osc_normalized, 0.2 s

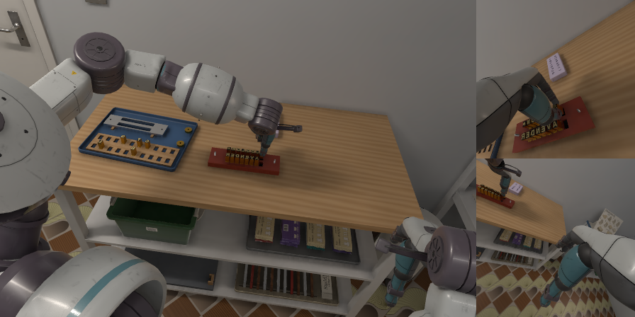R 469 -596 237, 0 0 -100, 100 0 0, 119, tips 21 -13 152, 30 130 154, 6 130 155. L 847 -168 66, 0 -1 -100, -91 -42 0, 1, tips 22 -43 153, 24 -74 155, 9 -56 79. Base. Camera 20 -418 831, 67 27 -69, 43 -90 6

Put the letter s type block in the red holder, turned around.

[0.000, 0.000, 0.000, 0.000, 0.000, 0.000, -1.00, 0.000, 0.000, 0.000, 0.000, 0.000, 0.000, 0.000, 0.000, 0.000, 0.001, 0.002, -0.031, 0.000, 0.000, 0.000, 1.00, 0.000, 0.000, 0.000, 0.000, 0.000, 0.000, 0.000, 0.000, 0.000, 0.000, 0.000, 0.000]
